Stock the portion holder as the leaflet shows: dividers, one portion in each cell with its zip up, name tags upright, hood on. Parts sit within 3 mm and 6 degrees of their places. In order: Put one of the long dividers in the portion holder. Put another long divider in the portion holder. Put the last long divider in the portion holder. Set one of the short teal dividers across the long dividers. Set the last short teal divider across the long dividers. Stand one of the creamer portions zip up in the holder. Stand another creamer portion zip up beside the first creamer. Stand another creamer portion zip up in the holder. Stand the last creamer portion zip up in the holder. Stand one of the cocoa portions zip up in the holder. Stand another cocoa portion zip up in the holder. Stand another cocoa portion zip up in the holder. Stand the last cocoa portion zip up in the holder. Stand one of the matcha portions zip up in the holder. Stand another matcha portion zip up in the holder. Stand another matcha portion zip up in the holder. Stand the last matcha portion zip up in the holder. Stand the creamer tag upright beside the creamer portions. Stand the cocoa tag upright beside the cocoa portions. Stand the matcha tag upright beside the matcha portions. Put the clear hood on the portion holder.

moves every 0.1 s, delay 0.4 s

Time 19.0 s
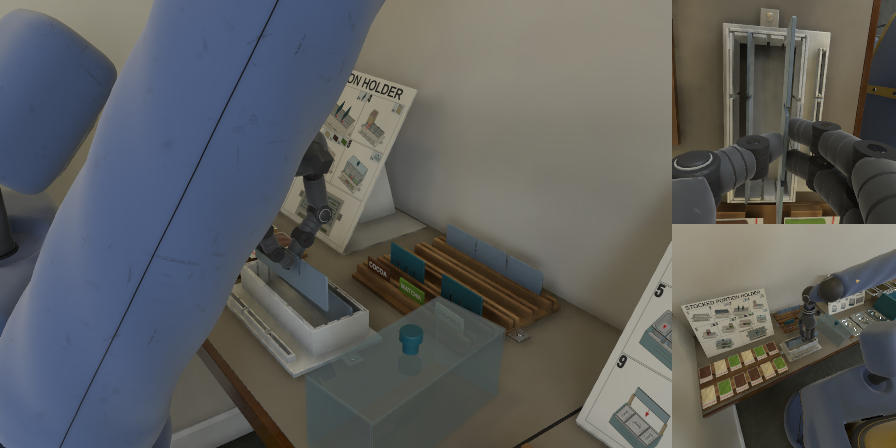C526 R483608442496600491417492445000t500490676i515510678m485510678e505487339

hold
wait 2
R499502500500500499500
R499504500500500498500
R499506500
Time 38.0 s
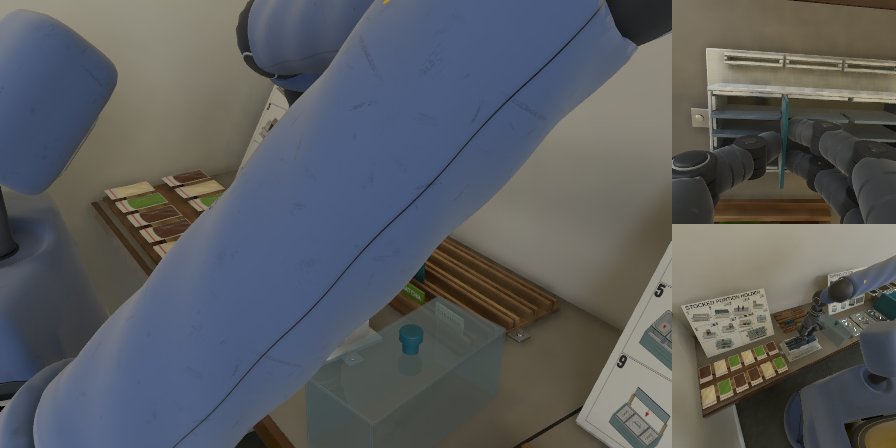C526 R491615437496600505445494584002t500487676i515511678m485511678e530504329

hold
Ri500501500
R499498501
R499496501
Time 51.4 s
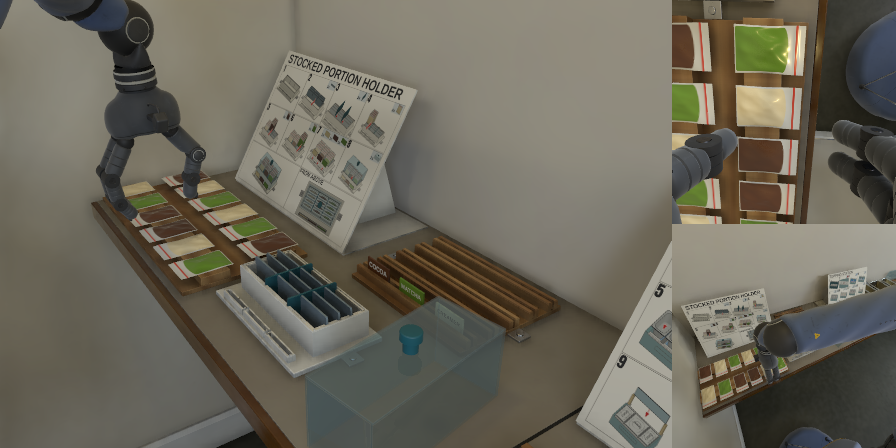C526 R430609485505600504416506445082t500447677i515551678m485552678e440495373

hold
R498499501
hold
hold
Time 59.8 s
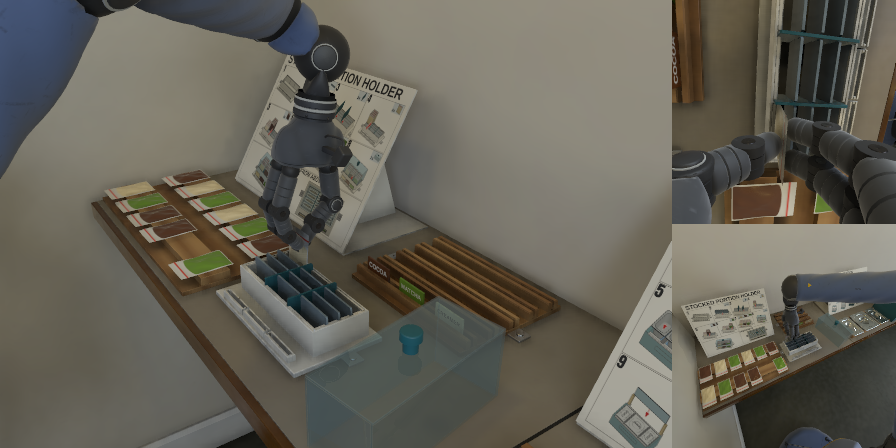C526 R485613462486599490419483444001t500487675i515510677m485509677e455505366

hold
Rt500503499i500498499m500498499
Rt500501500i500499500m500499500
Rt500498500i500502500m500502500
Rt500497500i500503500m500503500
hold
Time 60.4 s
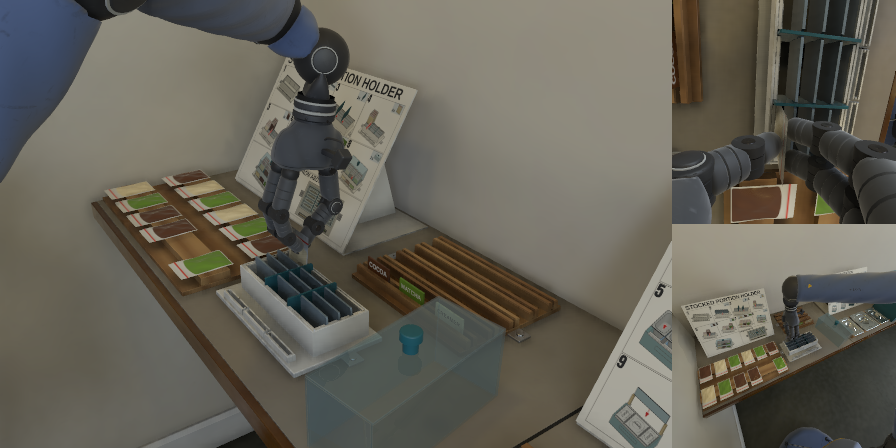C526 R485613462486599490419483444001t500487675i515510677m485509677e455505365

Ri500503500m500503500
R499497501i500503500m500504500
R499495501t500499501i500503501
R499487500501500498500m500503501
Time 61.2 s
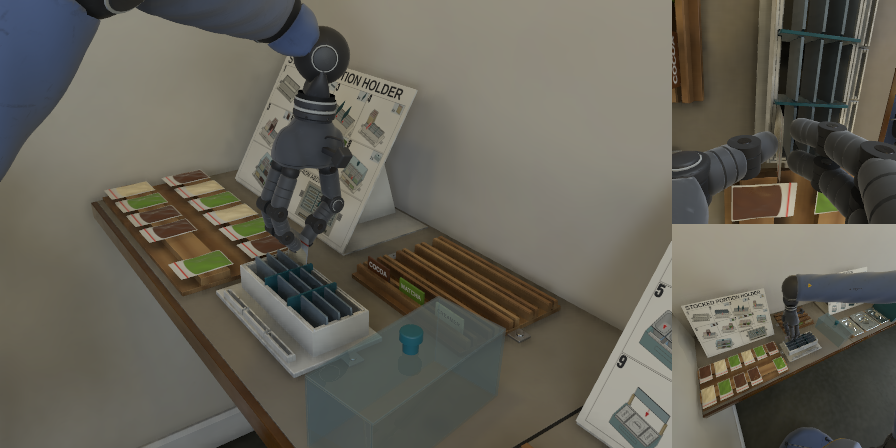C526 R485611462486599491419483444010t500483676i515515677m485515677e454504365

R462501534506500498500t500473500i500527500m500527500e506506504
R462502533505501498500t500480500i500521500m500521500e506506509
R463503532503500499500e504505516
R464505532502500500500e502505522
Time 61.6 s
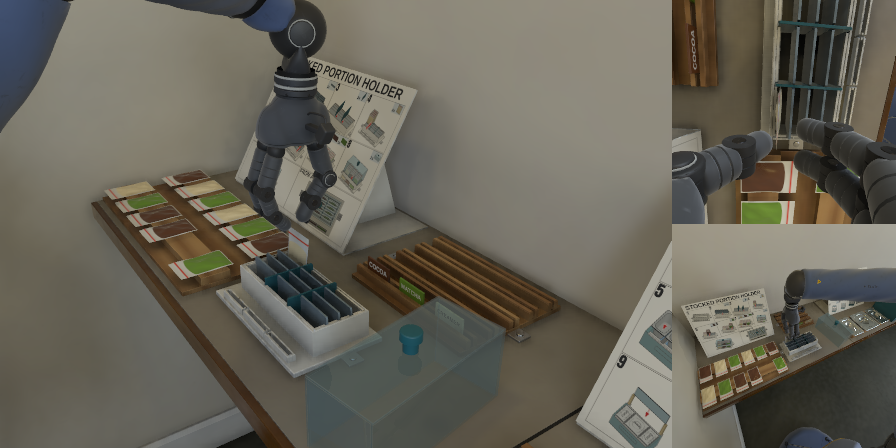C526 R479604468495600499417495445034t500471677i515527678m485527678e452501361

R465506531502500500500e501506523
R465506530e500506524
R465506530e499506526
R465506531502500500500e498505527
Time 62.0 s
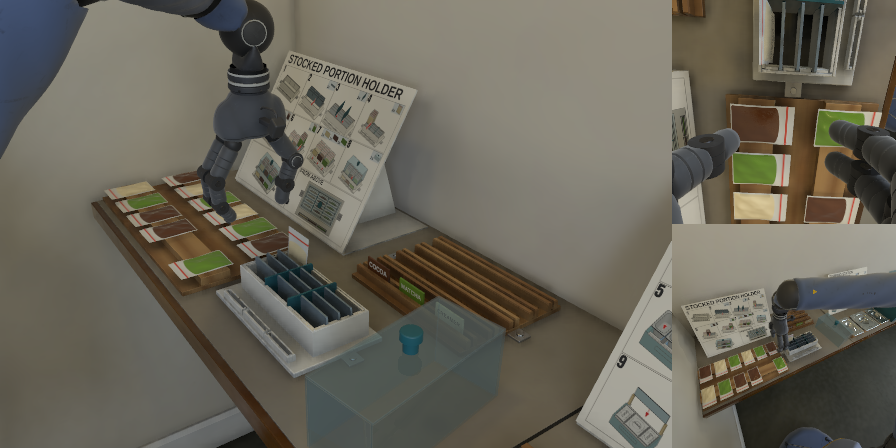C526 R463606483498600504417501445081t500448677i515551678m485551678e452502368

R465506531
R465506531502500500500
R465506531
R466506531502500500500
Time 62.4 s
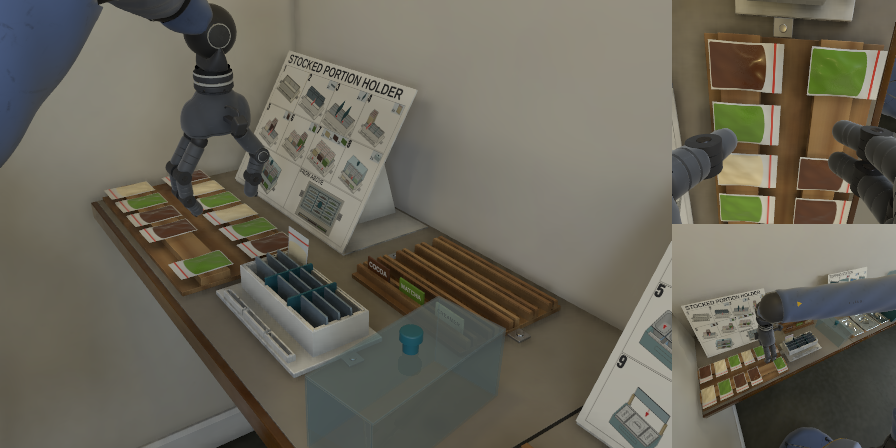C526 R448609496498600506416502445082t500447677i515551678m485552678e450504380

R465506531e489505530
R465506530501500499500
R465505531502500499500
R465506531
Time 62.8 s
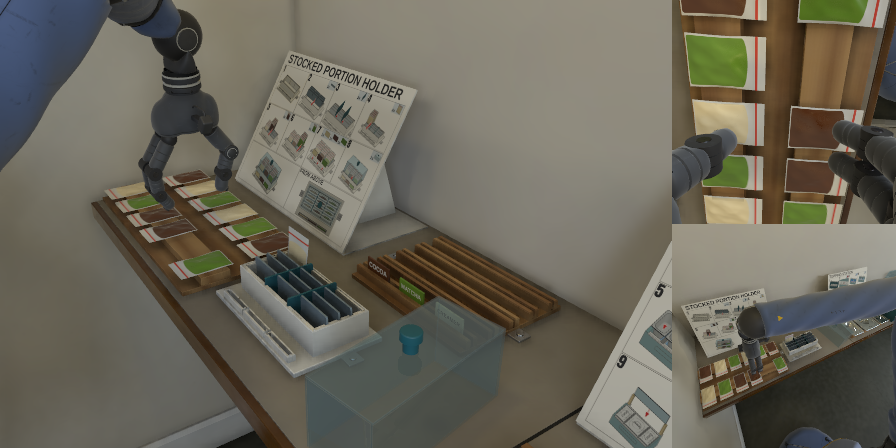C526 R433612509498600508416503445082t500447677i515552678m485552678e447506393

R466506530
R466506531502500500500
R465507531e482507530
R465507530502500499500e479506531
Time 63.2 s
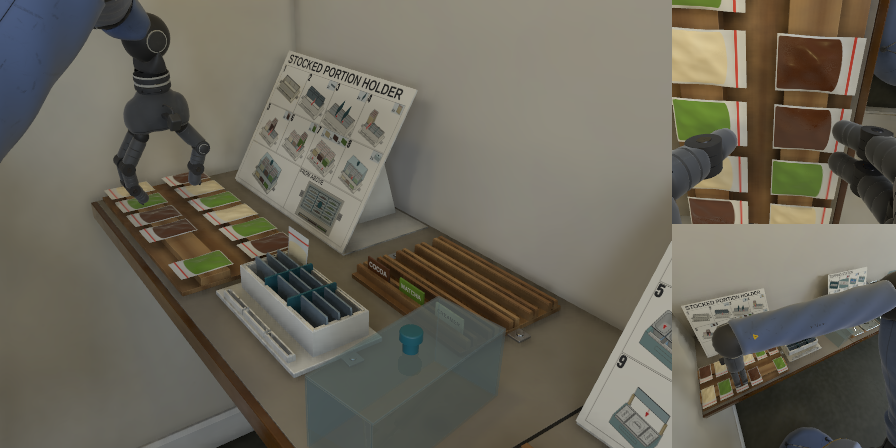C526 R418615523499600510416505446082t500447677i515552678m485552678e440508407

R465506530e479508531
R473504523
R487502511
hold
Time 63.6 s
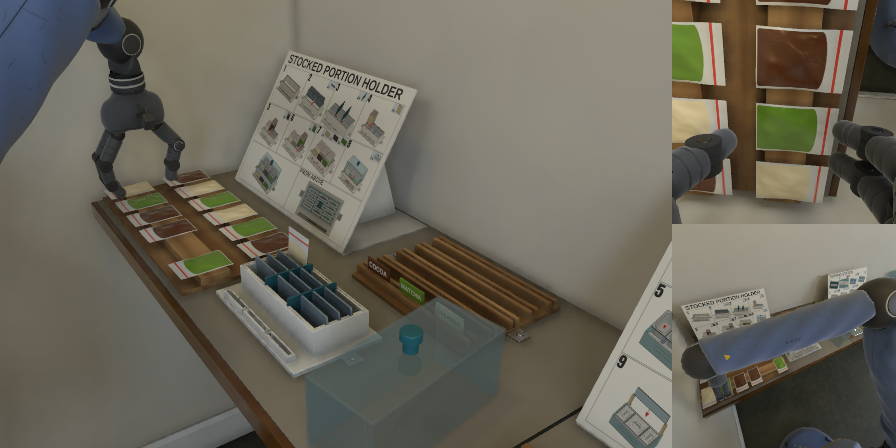C526 R403618536500599511416506446082t500447677i515552678m485552678e431510420

hold
R500498499
hold
hold
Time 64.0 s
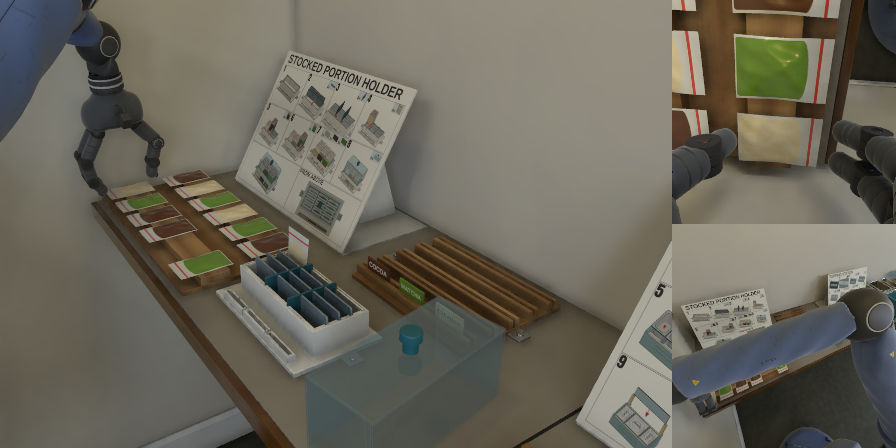C526 R394620544501599512416507446082t500447677i515552678m485552678e426512427

R499498499
hold
hold
hold
R498506502499500499500
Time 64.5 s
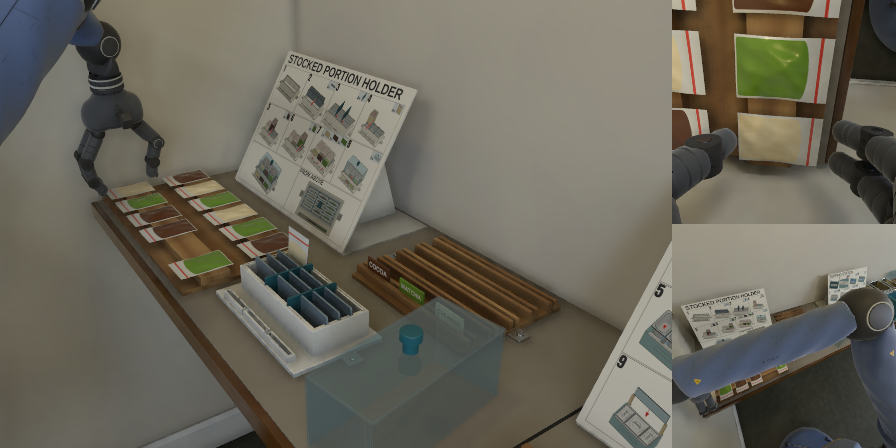C526 R394620544500599512416507446082t500447677i515552678m485552678e426512427

R497513503498500499500
R497514503498500499500
R498511500
R499507499
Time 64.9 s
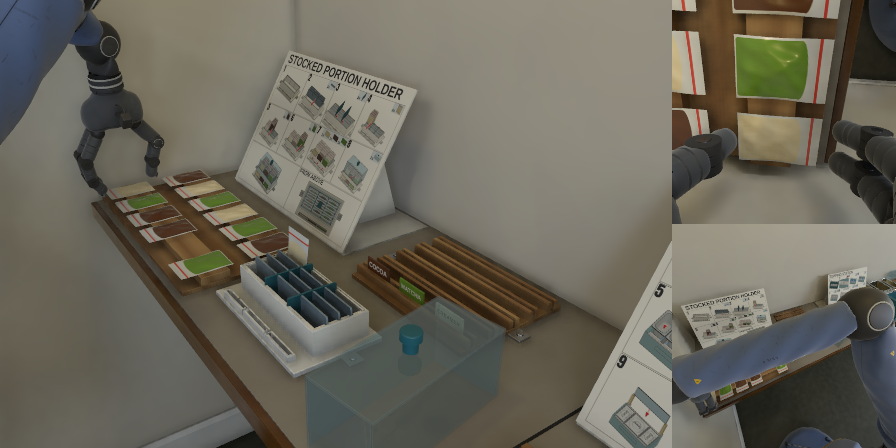C526 R394621544501599512416507446082t500447677i515552678m485552678e426513427

R500503499
R500501500t500504500i500497500m500497500
R501500501t500506500i500496500m500496500
R501500501500500499500i500496500
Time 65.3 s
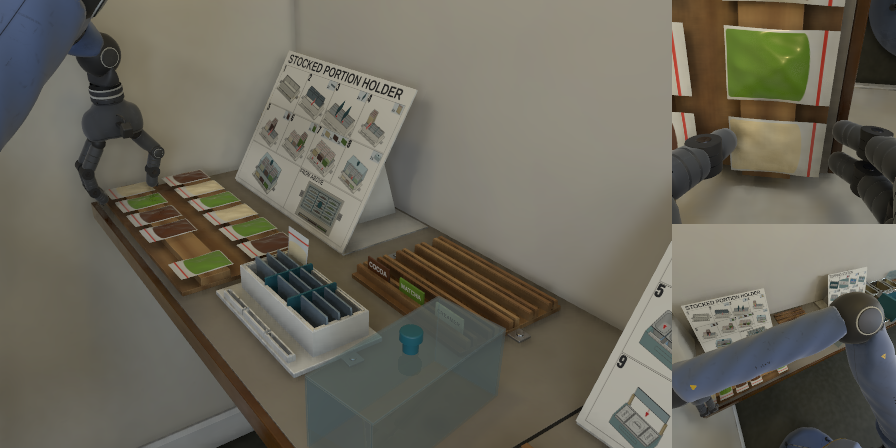C526 R394626545502599510416507445082t500447677i515552678m485552678e425515430

R501500501t500506500i500496500m500496500
R501499501t500506500i500496500m500496500
R502499501501500499500i500496500m500496500
Rt500506500i500496500m500496500
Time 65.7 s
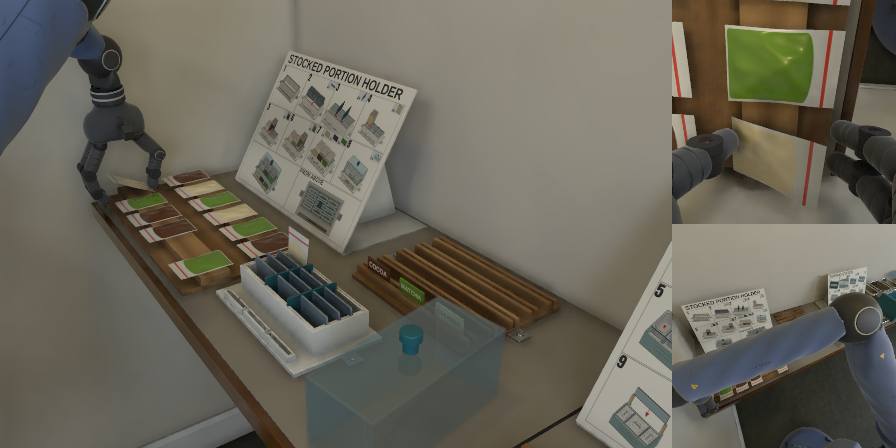C526 R394626545502599510416507446076t500450677i515549678m485549678e425515431

R501498500501500498500t500505499i500496499m500496499
R501498501502500497500t500506499i500496499m500496499
R500497500504501495500t500505499i500496499m500496499
R497494497508501489500t500504500i500496500m500496500
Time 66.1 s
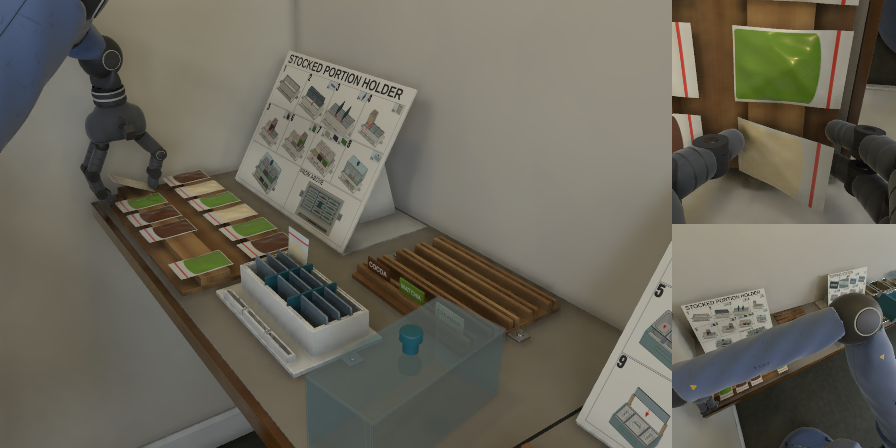C526 R395626546503599511417509446068t500454677i515544678m485545678e425515431

R494492495511501483500t500504500i500495500m500495500
R494494495508501488500t500505499i500495500m500495500
R497498498503501495500t500499501i500501501m500501501e503504503
R500500500t500502500i500499500m500499500e514514507
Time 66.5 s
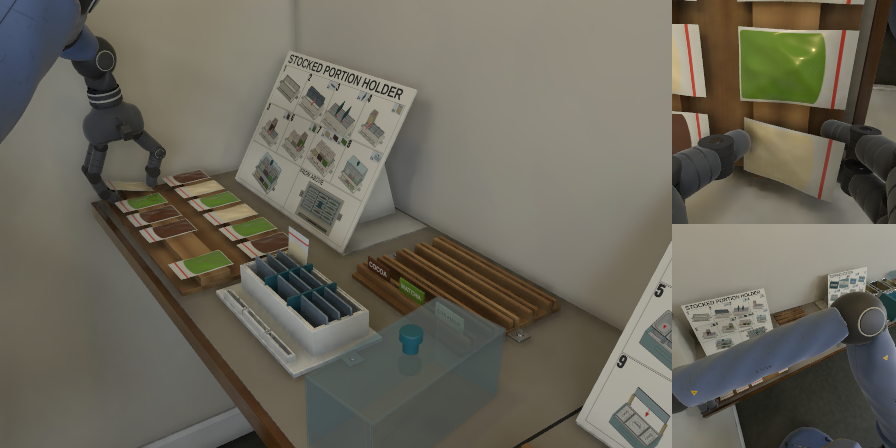C526 R396625546513598518417520447057t500460676i515540677m485540677e422512429

Rt500500501i500499501m500498501e516515507
R497497498502500496500t500502500i500498500m500498500
R494496496506501489500t500502500i500498500m500498500
R493496496507501488500i500499500e486495502
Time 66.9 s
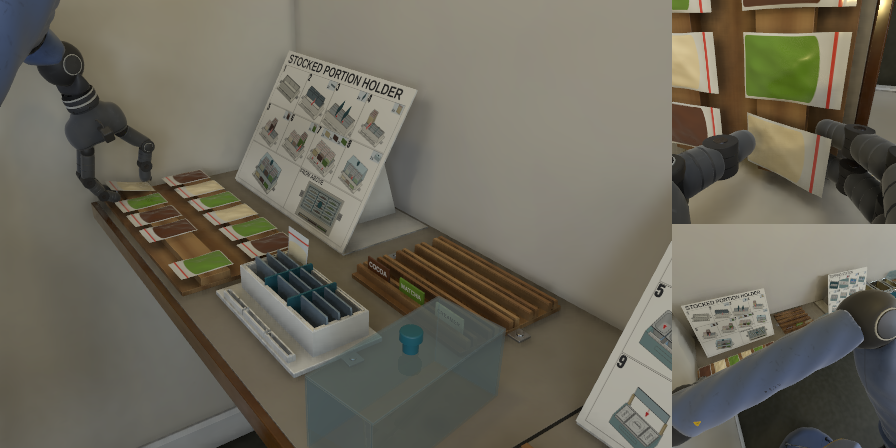C526 R395624545524594524420533450053t500462676i515537678m485538678e421511429

R496497498t500504499i500497499m500497499e502506505
Rt500500501i500500501m500499500e513513506
Rt500503500i500498500m500498500e515514507
R499500499501500499500t500502501i500498501m500498501e513514507
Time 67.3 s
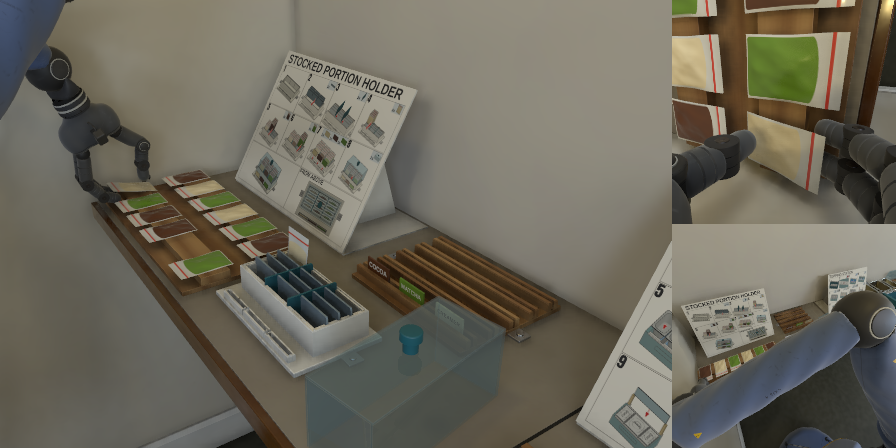C526 R393623544534589530424545453048t500465676i515535678m485536678e418510430

R496498498503501495500t500504500i500495500m500496500e496500503
R494498496506501491500t500505500i500495500m500496500e479489501
R493498496505501492500i500495500m500495500
R496500497t500505500i500495500m500495500
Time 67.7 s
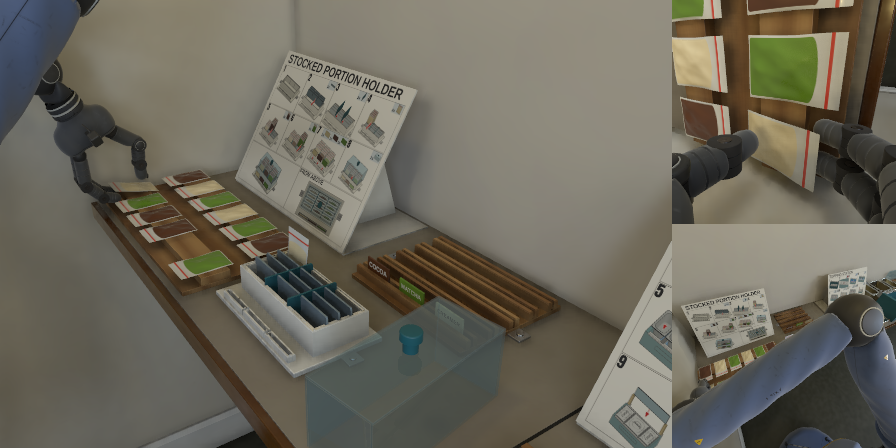C526 R394623544535588531424546454044t500467676i515534678m485534678e424515432

R498502498500500499500t500504500i500495500m500495500e502504503
R498501498t500505500i500495500m500495500e507508505
R497501498t500505500i500495500m500495500e506507504
R497501499t500505500i500495500m500495500
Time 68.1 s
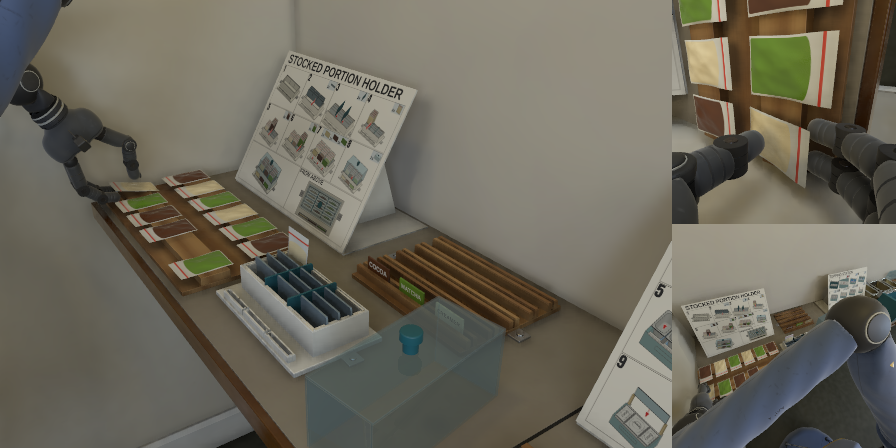C526 R392623543543583536429556458033t500472676i515528678m485529678e417512433

R496501498t500505500i500495500m500495500
R496500498t500505500i500495500m500495500
R497501498t500505500i500495500m500495500
R497501498t500505500i500495500m500495500
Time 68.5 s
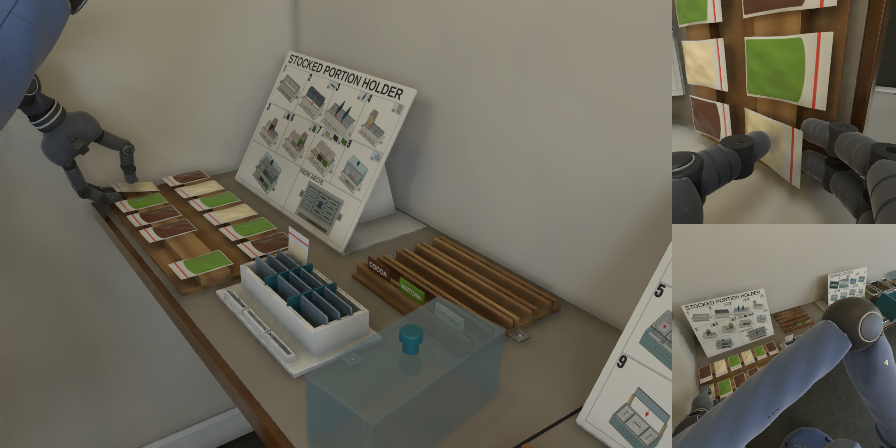C526 R391624543544582536429556458022t500478676i515522678m485523678e419514434

Rt500505500i500495500m500495500
R498498499t500499500i500495500m500499500
R499497499t500502499i500499499m500499499
R499497499t500505498i500498499m500497499
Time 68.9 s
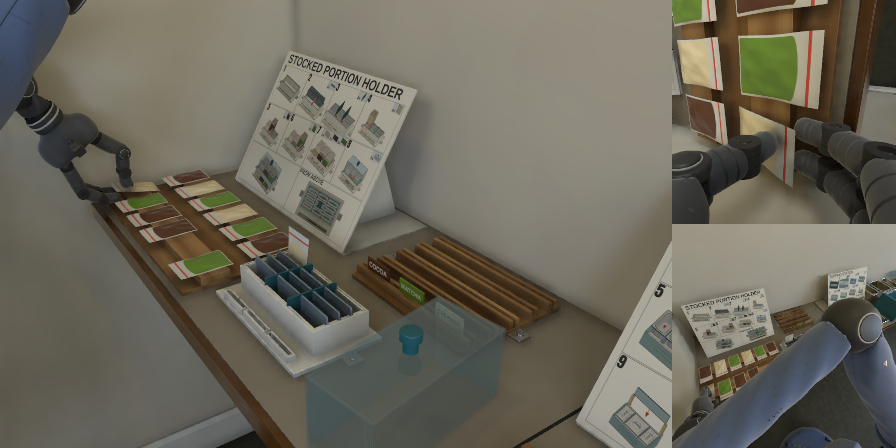C526 R390625542544582536429556458011t500484677i515517678m485518678e418514435

R500496500500500501500t500509497i500497498m500495498e500497497
R501493501i500496498m500494498e497493494
R503490501499500502500t500507497i500495498m500493498e495490492
R504488502e496490491
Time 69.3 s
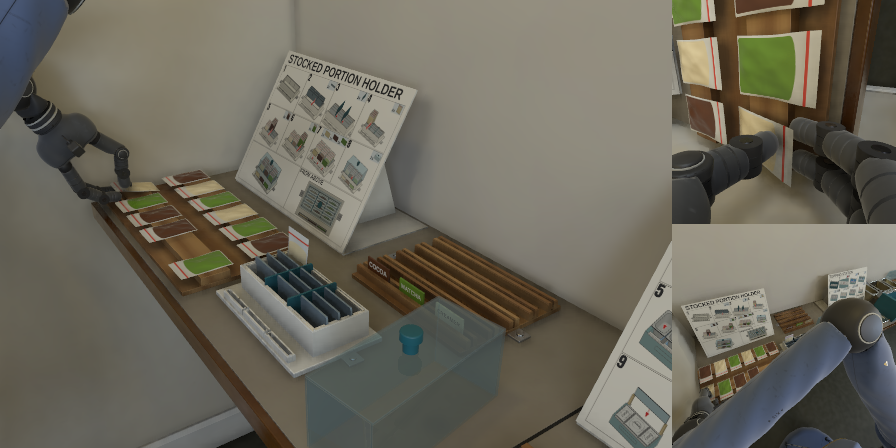C526 R389624542544582536429556458008t500485677i515514678m485517678e418514434

R507484504499500502500e501493491
R508483505498500503500i500496499e506497493
R507477504496499507500e511499491
R503471502494499510500t500504499
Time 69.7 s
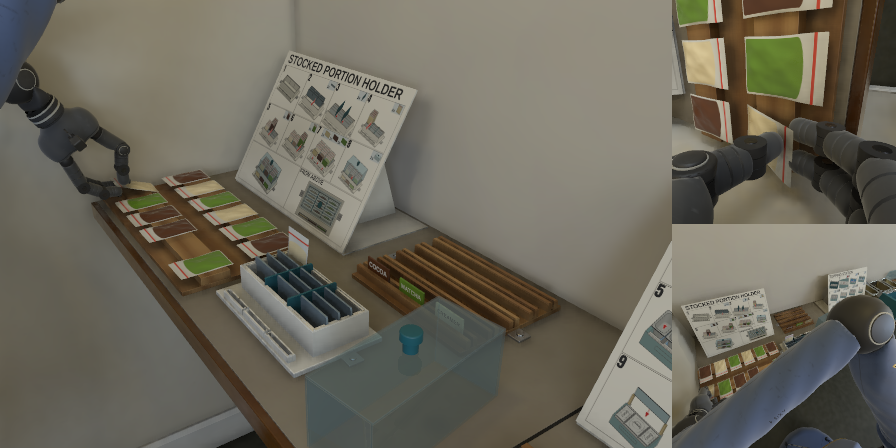C526 R391621543542584535428554457002t500488675i515512677m485513677e415510431

R501477500495499508500
R500490500
Rt500505498i500497499m500497499
hold
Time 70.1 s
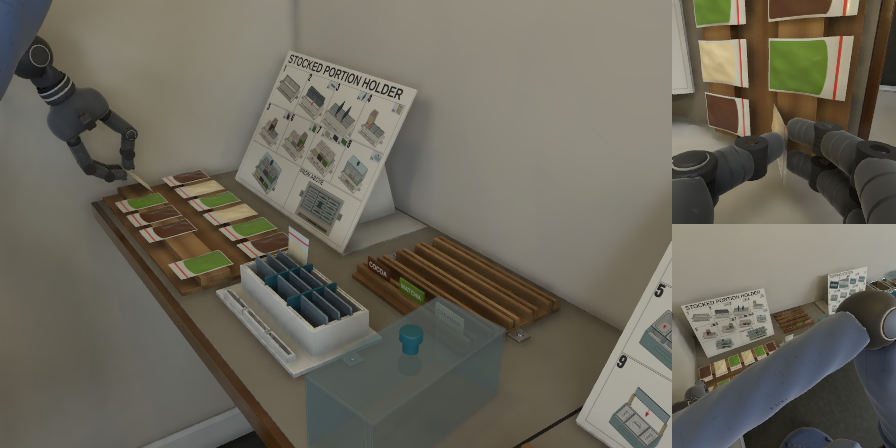C526 R393611544534589530423545454000t500489675i515511677m485512677e419508427

hold
hold
hold
R499500499
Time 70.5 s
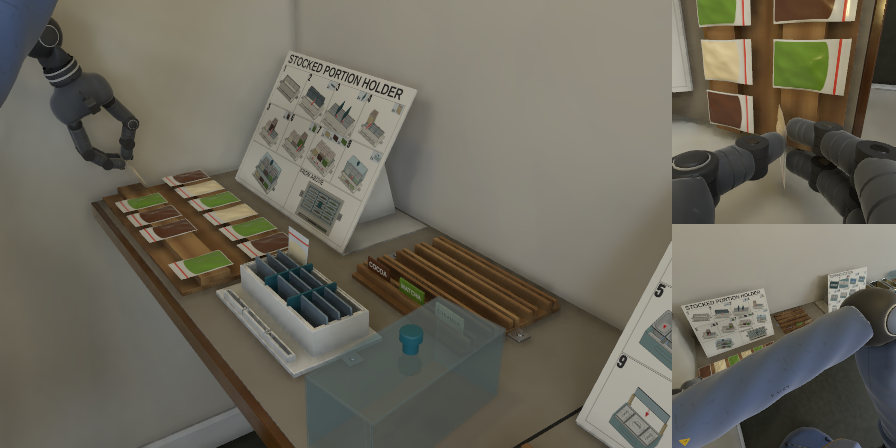C526 R393609544531591529422541452000t500490675i515511677m485512677e420508426

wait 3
R515495484499500501500e504486479
R530492468498500502500e516481462
R536488459498500503500e530488457
R536491460498500504500e535496459
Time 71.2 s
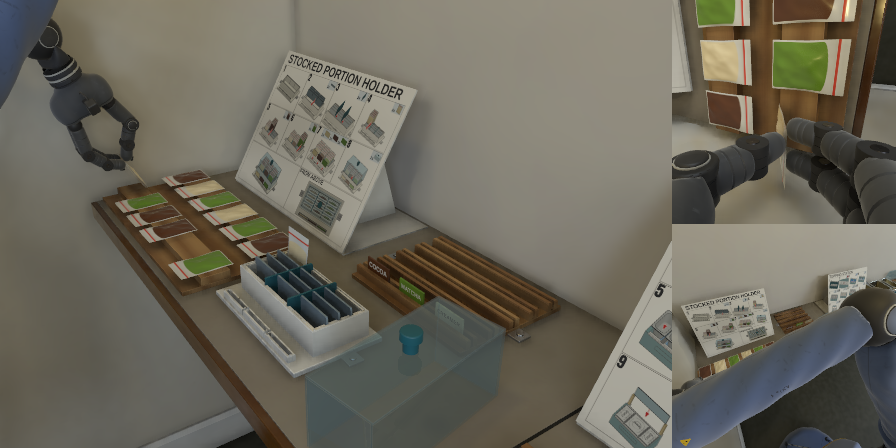C526 R393609544531591529422541452000t500490675i515511677m485512677e420508426

R536491462498500504500
R535491462497500503500
R535491462497500503500
R535491463497500503500e524500461
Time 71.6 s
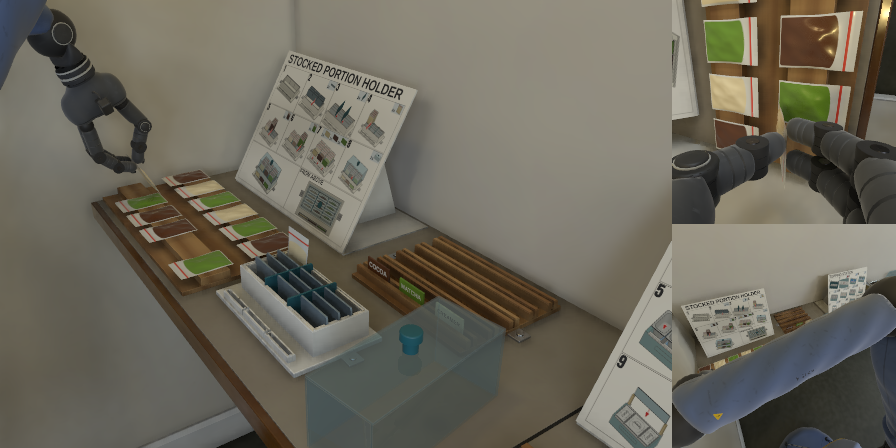C526 R406607531528592526421538451000t500490675i515511677m485512677e430502409

R535491463497500503500e520499461
R534490464497500502500
R534491463497500502500
R534491463497500503500
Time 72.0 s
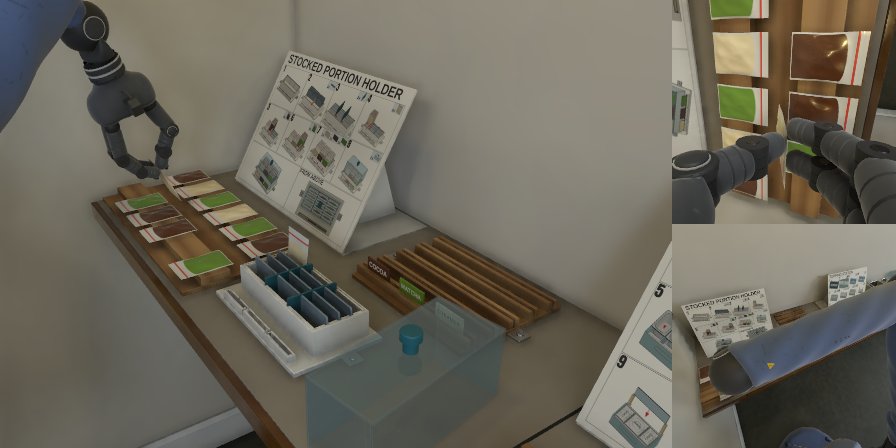C526 R422603515523594524420532450000t500490675i515511677m485512677e443502391

R535491463497500503500e515504461
R535491463497501503500e511503462
R534491464497501503500e510504464
R534491464497500502500e507502465
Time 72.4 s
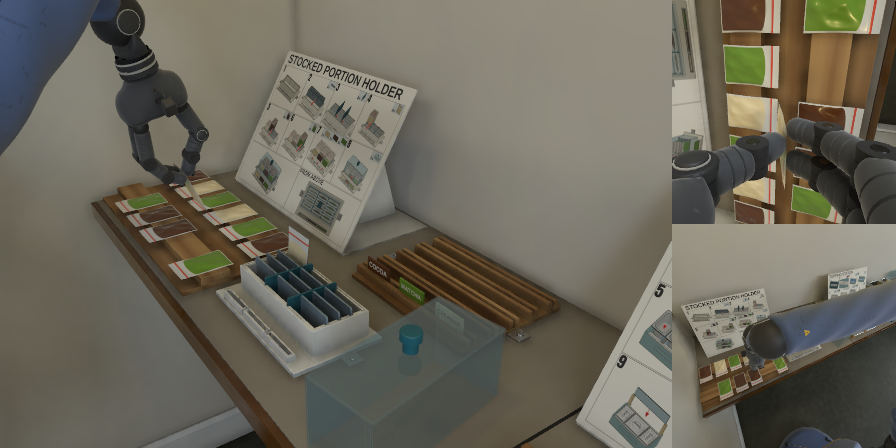C526 R438600498519596521419527449000t500490675i515511677m485512677e452503373

R534493463496500503500e496494465
R534494463496500504500e495493469
R535495463495500505500e501500474
R536499464494500507500e506505480
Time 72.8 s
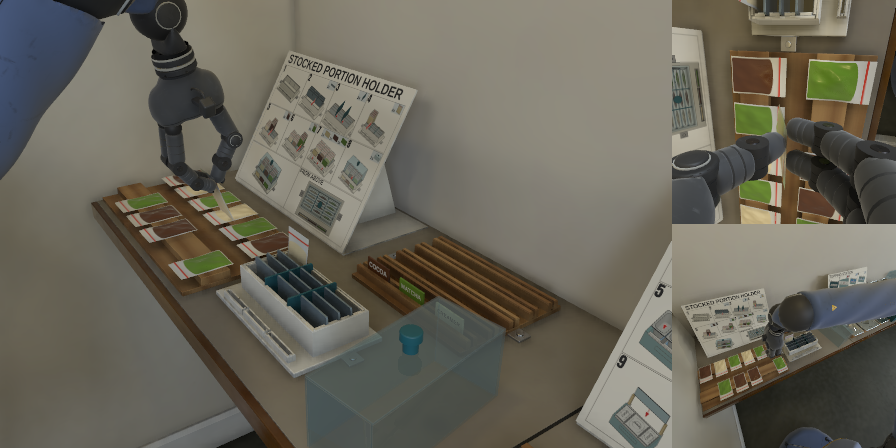C526 R453596482514597517417521448000t500490675i515511677m485512677e456505356

R533503467495500507500e506507485
R527505472495500505500
R515504483
hold
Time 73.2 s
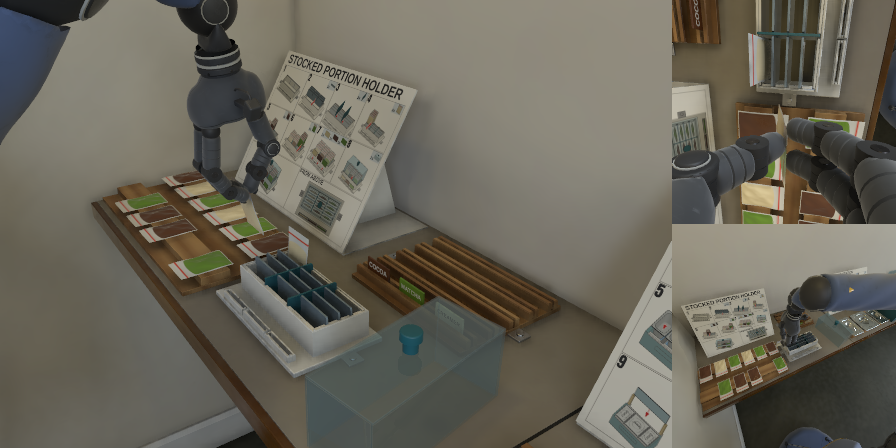C526 R469594466507599511416512447000t500490675i515511677m485512677e456504343

hold
R499498501
hold
R499503501500501500500
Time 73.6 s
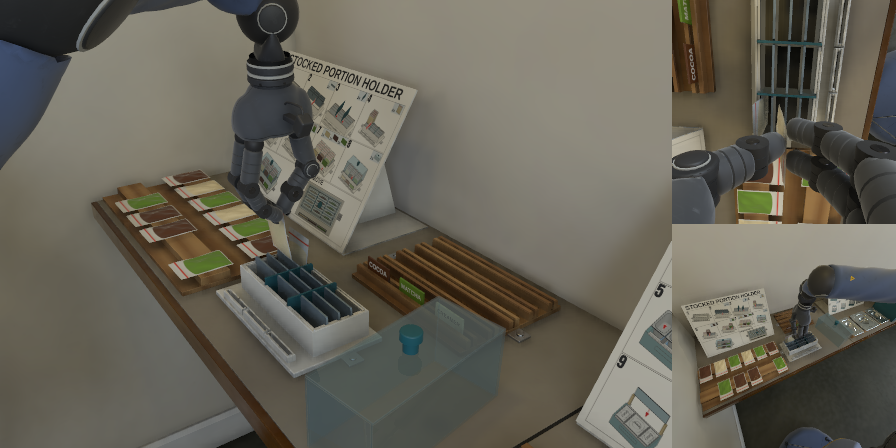C526 R479597455500600506416503446000t500490675i515511677m485512677e458506340

R498507501501501501500
R500510500
R501511499
R500515500
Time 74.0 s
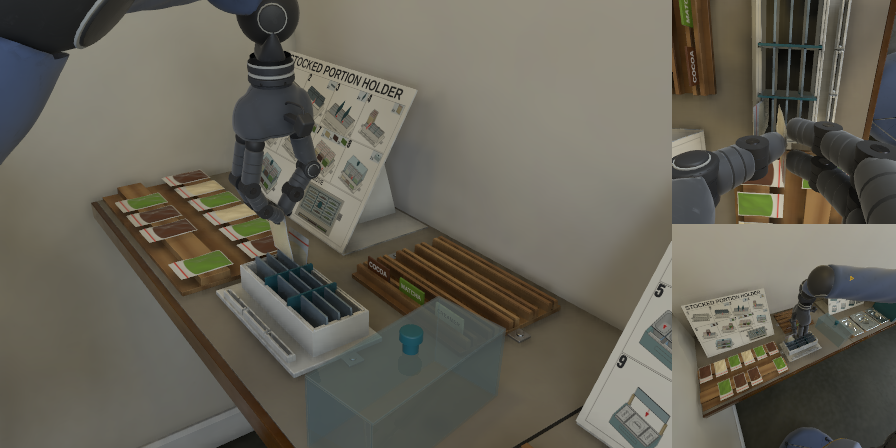C526 R479597456501600506415504447000t500490675i515511677m485512677e458506340

R499519501
R500520501
R500519501e509509501
R499511501
